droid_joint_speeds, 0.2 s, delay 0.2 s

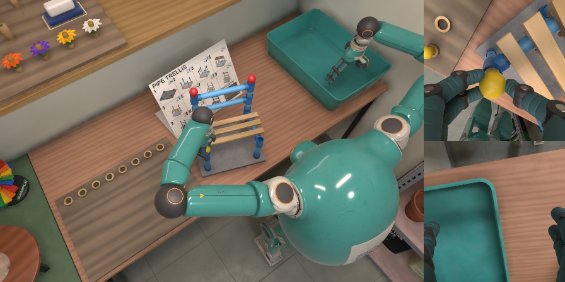R joints 89 96 -52 116 112 -102 -45, 375 -342 1098, 0 0 -100, 0 100 0, 126, tips 0 -75 146, 12 74 147, -12 74 147. L joints 120 98 -99 126 -72 81 -5, 366 315 1032, 3 -2 -100, 60 -80 3, 21, tips 0 19 144, 12 -19 146, -12 -19 146. Torso joints 464. Base. Camera -145 527 2093, 44 -20 -88, -47 -88 -3

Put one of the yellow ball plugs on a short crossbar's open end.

[0.00, -0.01, 0.00, 0.00, 0.00, 0.00, 0.00, 0.00, 0.000, 0.000, 0.000, 0.000, 0.000, 0.000, 0.000, 0.000, 0.000, -0.07, -0.01, -0.02, 0.01, -0.06, -0.07, 0.00, 0.95, 0.000, 0.000, 0.000, 0.000, 0.000, 0.000, 0.000, 0.000, 0.000, 0.000, 0.000, 0.000, 0.00]
